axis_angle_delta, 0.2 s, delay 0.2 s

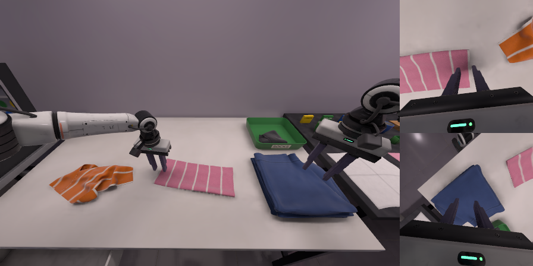R 411 -382 1002, 0 0 -100, 71 71 0, 46. L 521 183 861, 0 0 -100, 14 99 0, 36. Base. Head 0 40. Camera 155 0 1377, 77 0 -64, 0 -100 0

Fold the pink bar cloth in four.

right position: 0.0 0.0 0.0; rotation: 0.60 -0.52 -0.61 0.1
left position: 0.2 -0.1 -1.1
base: 0.0 0.0 0.0
